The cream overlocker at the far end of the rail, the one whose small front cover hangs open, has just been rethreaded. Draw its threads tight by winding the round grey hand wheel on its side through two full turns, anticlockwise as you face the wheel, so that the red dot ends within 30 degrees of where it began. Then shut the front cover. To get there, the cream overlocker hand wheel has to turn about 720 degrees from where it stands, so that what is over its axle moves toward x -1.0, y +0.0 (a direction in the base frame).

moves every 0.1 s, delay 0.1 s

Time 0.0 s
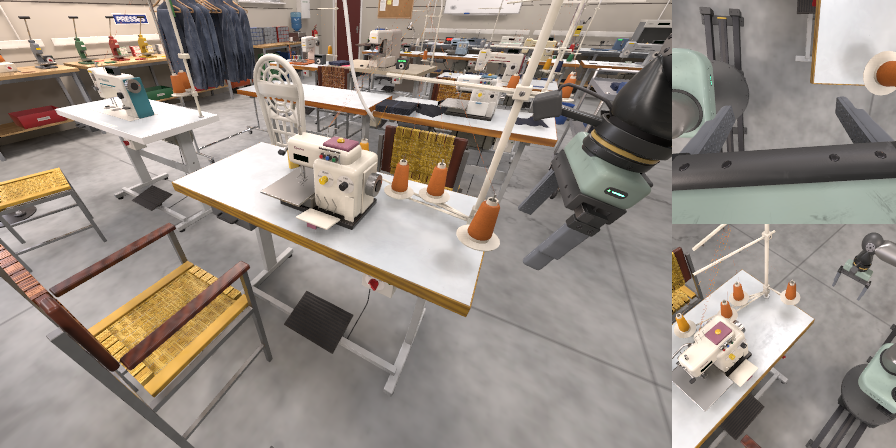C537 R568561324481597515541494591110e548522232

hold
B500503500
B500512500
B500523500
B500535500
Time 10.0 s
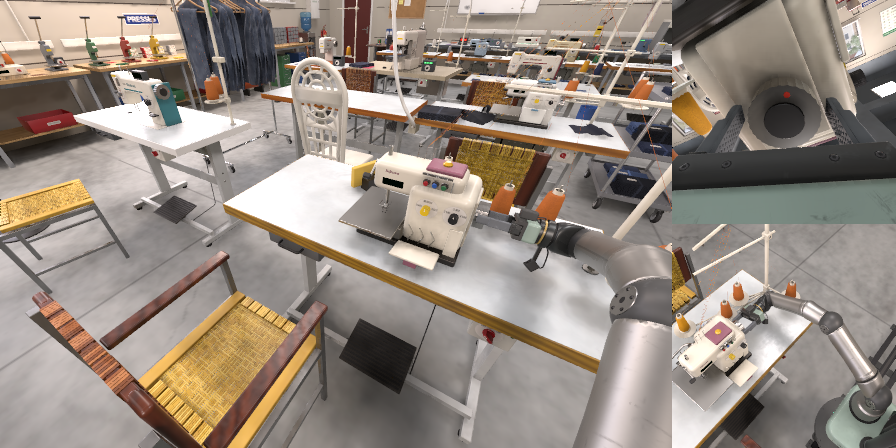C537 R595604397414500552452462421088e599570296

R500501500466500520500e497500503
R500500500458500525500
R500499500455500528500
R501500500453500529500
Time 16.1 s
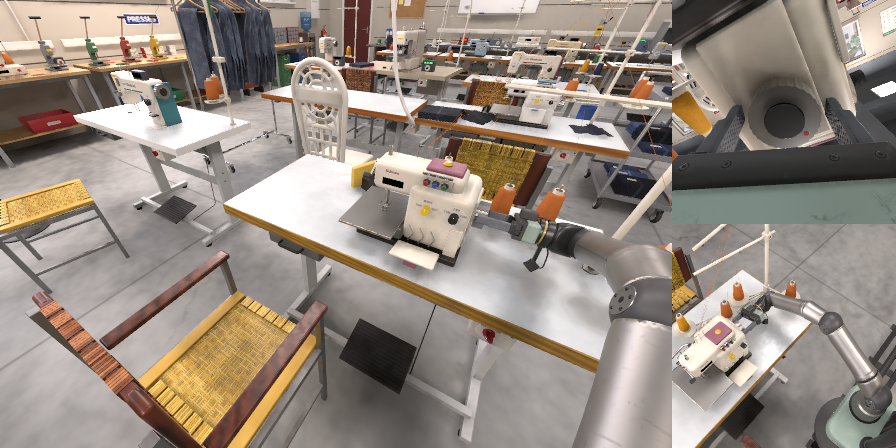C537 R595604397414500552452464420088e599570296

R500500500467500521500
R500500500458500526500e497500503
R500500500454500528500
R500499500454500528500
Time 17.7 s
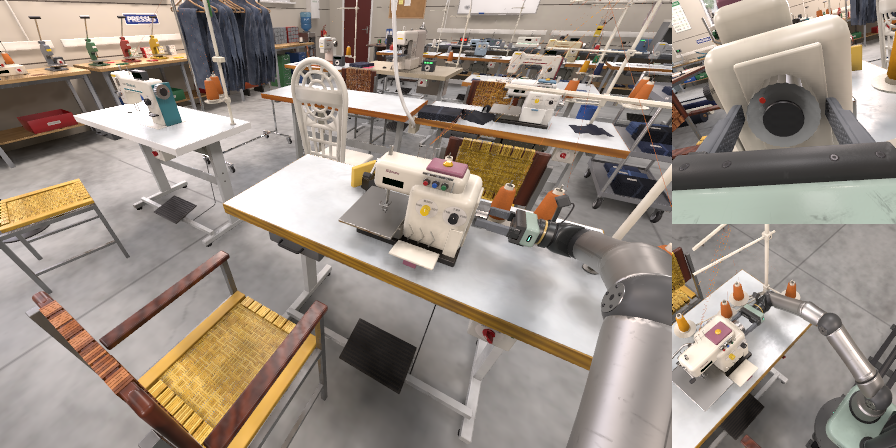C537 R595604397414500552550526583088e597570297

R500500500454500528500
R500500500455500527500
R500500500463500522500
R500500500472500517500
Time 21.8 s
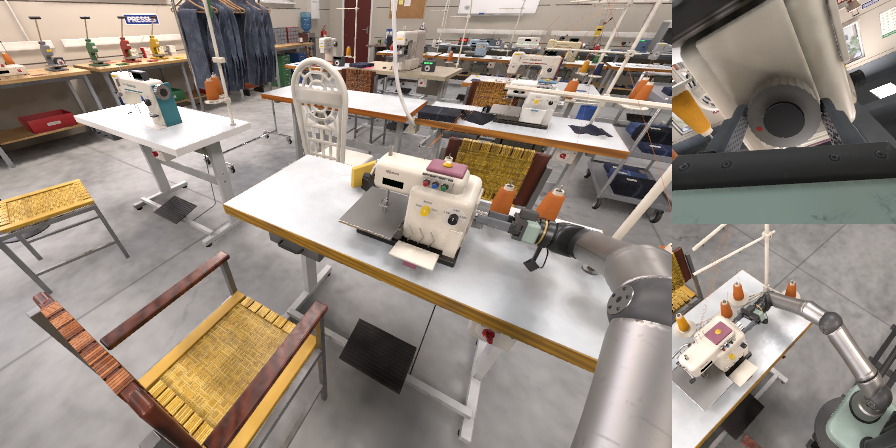C537 R595604397414500552451466419092e599571296

hold
R500499500499500501500
R501499500494500503500
R501500499488500506500
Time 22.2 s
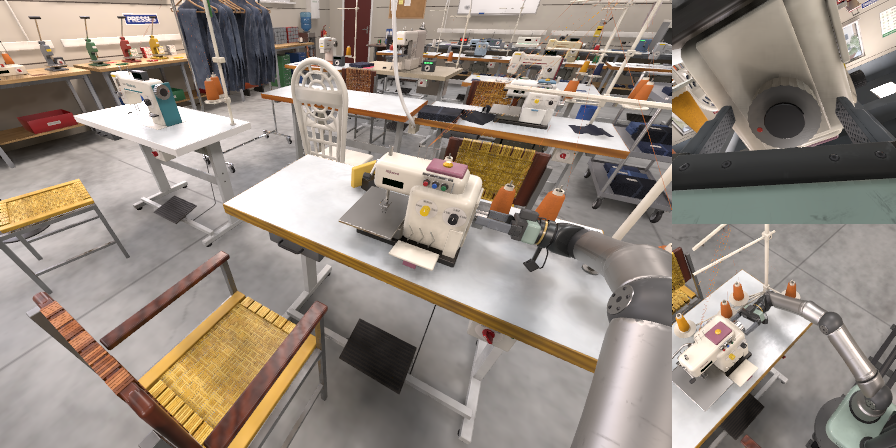C537 R595604397414500552452464420110e599571296

R501500497479501510500
R501500496470501515500
R501500494465502517500
R500501492463503517500
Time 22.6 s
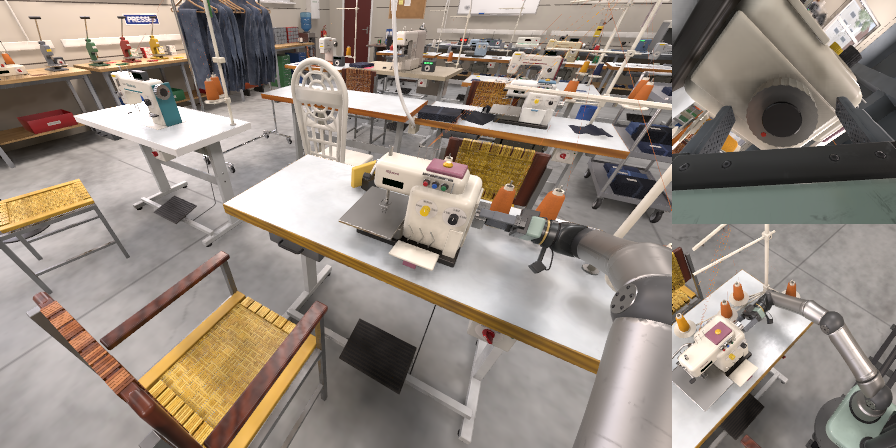C537 R595604395415504552461430440110e598569295

R498501488462504517500e490484494
R497502485462505517500e487481492
R494502482463507516500
R492503479464509516500
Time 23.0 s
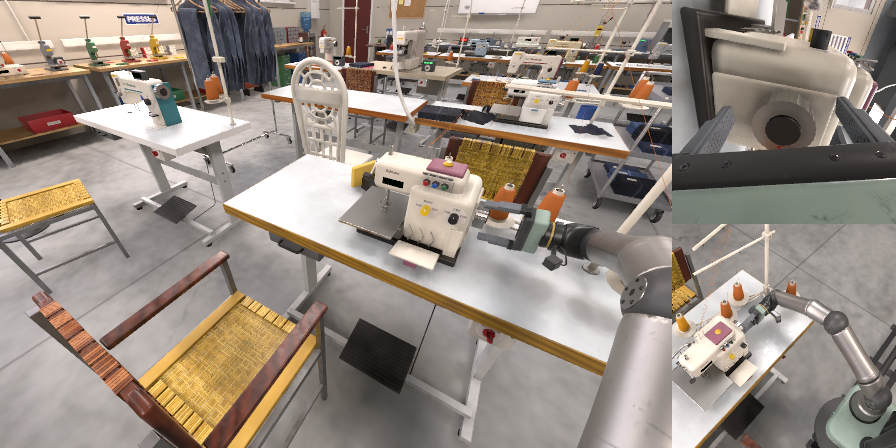C537 R594604390417512554481402493110e594562292

R489504476464512517500
R487505474465514517500
R485507472466515517500
R484509472467517518490
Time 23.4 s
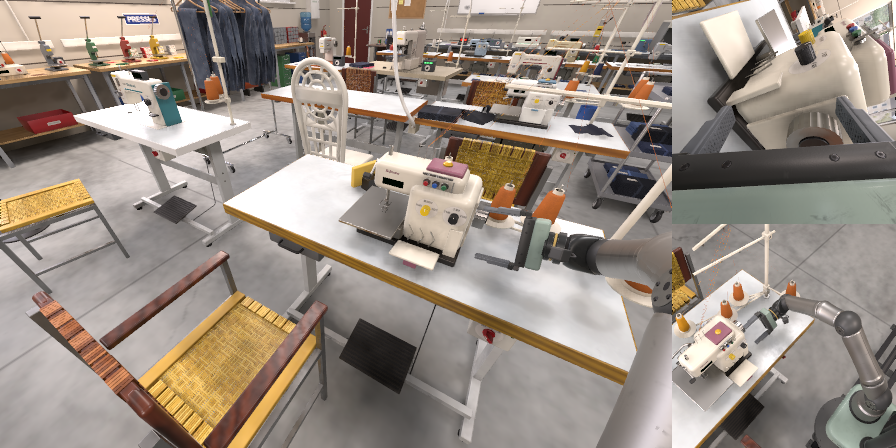C537 R589606379423522560510411545110e587549284

R481510472468519518500
R480512472470521518460
R478516473472523519460
R476519475473524519460
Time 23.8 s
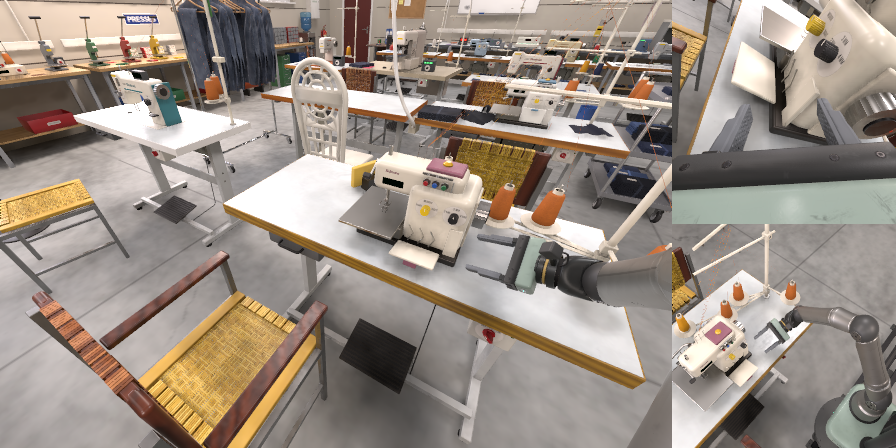C537 R581611366436533569550449570060e576537273

R473524478475526518460
R470528483477527517460
R469531495481525513476
R469530508486521508500
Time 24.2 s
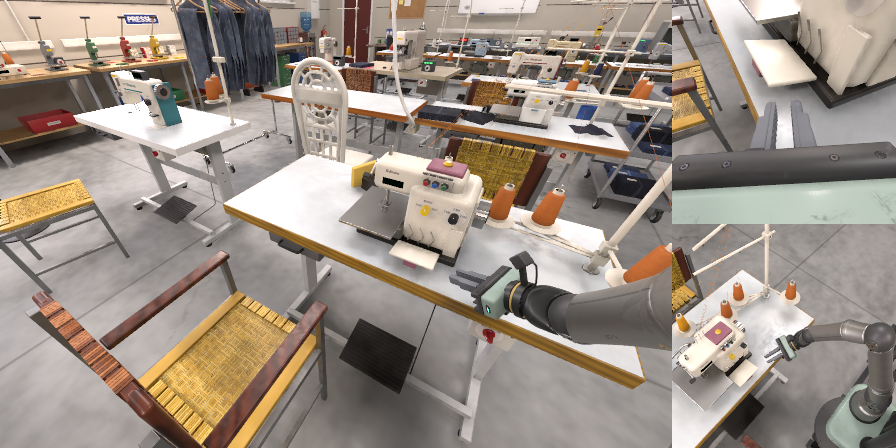C537 R569623358455544578584491554000e565529263

R475521518492512503500
R483510523497504501500
R489502523500501500500
R491497519
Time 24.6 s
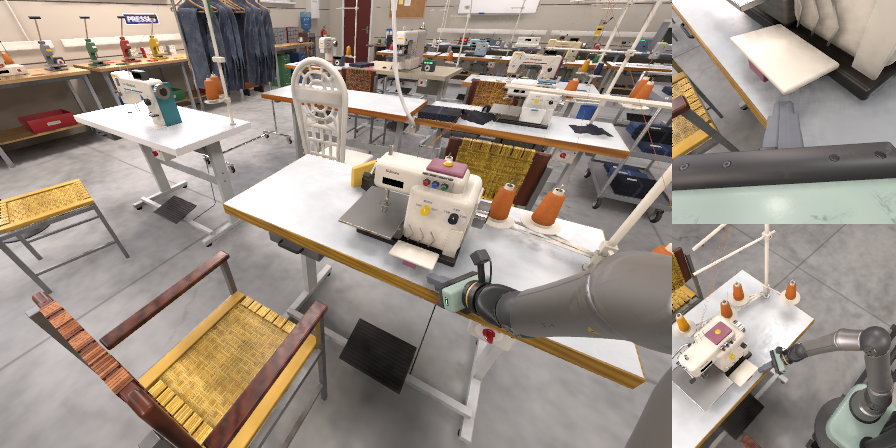C537 R559630366464550579591501541000e560530266

R495490513500501499500
R498483508500502500500
R500478508500502500500
R501477509500502500500
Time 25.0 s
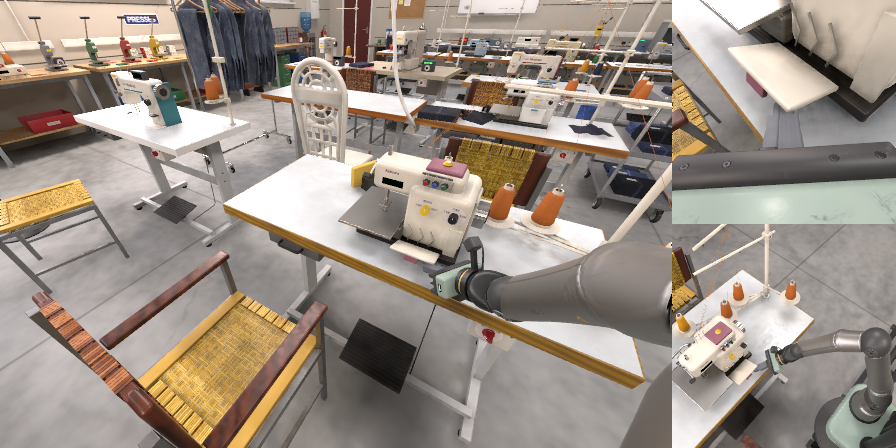C537 R558625371467550580592501538000e559529266

R503476512501502500500
R507477516501502499500
R511482517500502500500
R511486517500502500500
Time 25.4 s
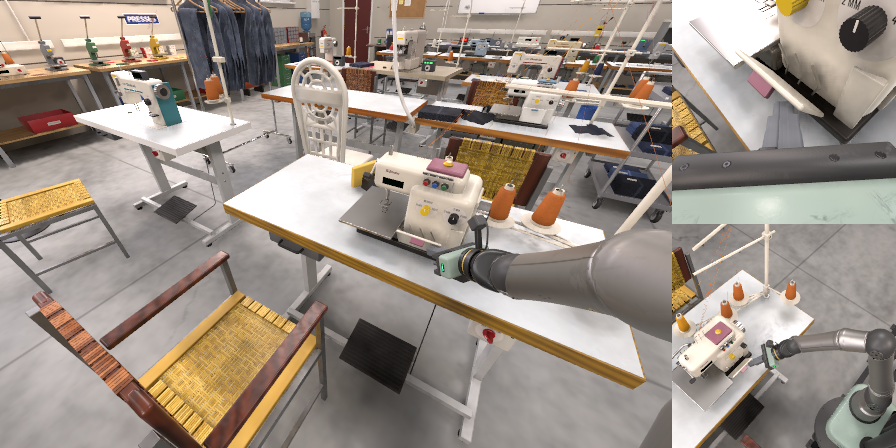C537 R560616377470550581594500535000e558528263

R510491515500502500500
R508495513501502500500
R505498509
R503499504
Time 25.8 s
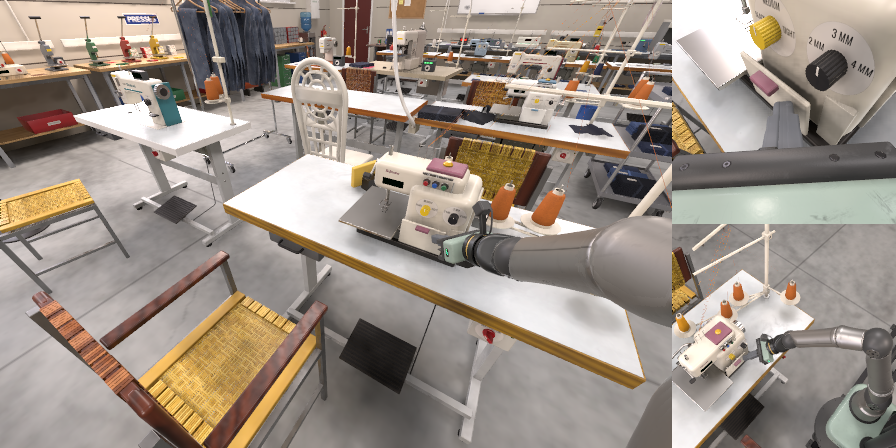C537 R564612383472550582595500532000e559529265

hold
hold
R499499495500500500500
R497497487499500499520
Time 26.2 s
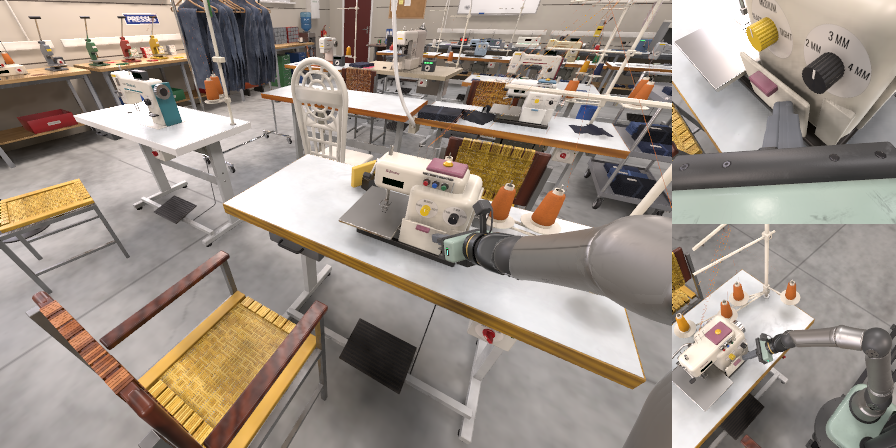C537 R564612383472550582595500533000e559529266

R494494475498498499500
R493491465497496499540
R494487460494495498540
R495482460492494497540
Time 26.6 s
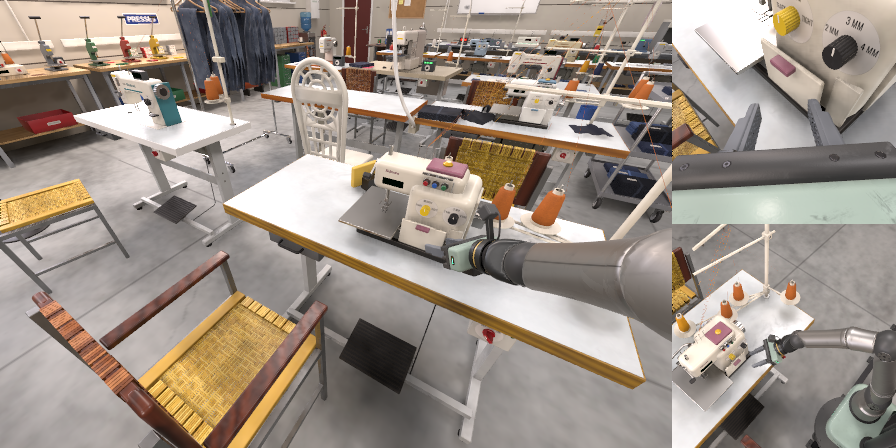C537 R562609371469553579593500536060e556526257

R497478463492492496540
R499477467491492496521
R501482477492494497500
R501487486495496498500
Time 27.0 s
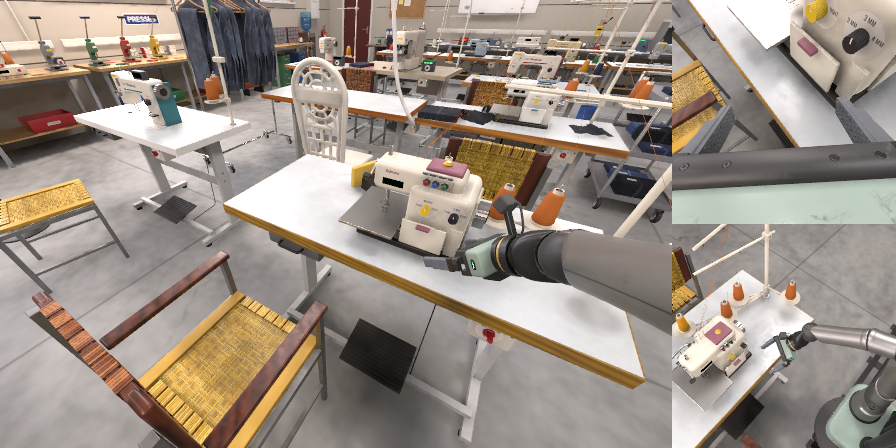C537 R561600356465564568589500545110e550523241

R500493495497497499500
R500498498
hold
R500500500
